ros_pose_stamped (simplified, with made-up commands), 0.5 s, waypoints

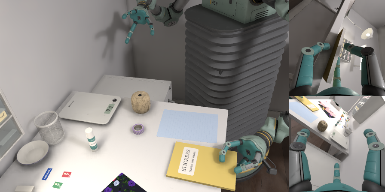R 431 -187 326, 65 71 -27, 76 -64 13, 142, tips 0 -82 147, 71 41 147, -71 41 147. L 465 493 129, 99 17 1, -16 85 50, 43, tips 0 29 147, 25 -15 146, -26 -14 147. Camera 872 837 811, -32 -72 -61, -88 47 -9
right_pose: {position: {x: 0.4309, y: -0.1874, z: 0.3256}, orientation: {x: -0.706, y: -0.369, z: -0.567, w: 0.207}}
right_gripper: {position: 0.1421}
right_thumb: {thumb_x: 0.0000, thumb_y: -0.0818, thumb_z: 0.1467}
right_index: {index_x: 0.0707, index_y: 0.0408, index_z: 0.1467}
right_middle: {middle_x: -0.0707, middle_y: 0.0408, middle_z: 0.1467}
left_pose: {position: {x: 0.4650, y: 0.4932, z: 0.1291}, orientation: {x: 0.123, y: 0.691, z: 0.243, w: 0.669}}
left_gripper: {position: 0.0429}
left_thumb: {thumb_x: 0.0000, thumb_y: 0.0293, thumb_z: 0.1466}
left_index: {index_x: 0.0254, index_y: -0.0147, index_z: 0.1464}
left_middle: {middle_x: -0.0259, middle_y: -0.0145, middle_z: 0.1467}

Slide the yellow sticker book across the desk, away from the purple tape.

right_pose: {position: {x: 0.4309, y: -0.1871, z: 0.3256}, orientation: {x: -0.706, y: -0.369, z: -0.567, w: 0.207}}
left_pose: {position: {x: 0.4651, y: 0.4915, z: 0.1309}, orientation: {x: 0.123, y: 0.691, z: 0.243, w: 0.669}}
left_index: {index_x: 0.0255, index_y: -0.0150, index_z: 0.1463}
left_middle: {middle_x: -0.0260, middle_y: -0.0143, middle_z: 0.1461}
